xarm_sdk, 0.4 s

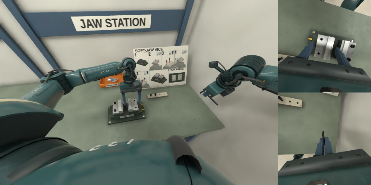R 530 -185 175, 37 3 -93, 71 -65 26, 5. L 400 178 102, -30 -17 -94, -52 86 1, 72. Base. Head 20 46. Camera 105 28 521, 65 24 -72, 35 -94 0
right.set_servo_cartesian([529.8, -184.6, 174.8, 164.1, -15.5, 52.0])
right.set_gripper_position(37)
left.set_servo_cartesian([400.4, 178.3, 102.5, 179.3, -20.2, -148.7])
left.set_gripper_position(554)
base.move(0.0, 0.0, 0.0)
head.move(20.2, 46.0)

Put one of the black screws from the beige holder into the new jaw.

right.set_gripper_position(0)
left.set_servo_cartesian([418.2, 170.5, 131.6, 175.3, -17.5, -135.4])
left.set_gripper_position(205)
base.move(-0.1, 0.1, 0.0)
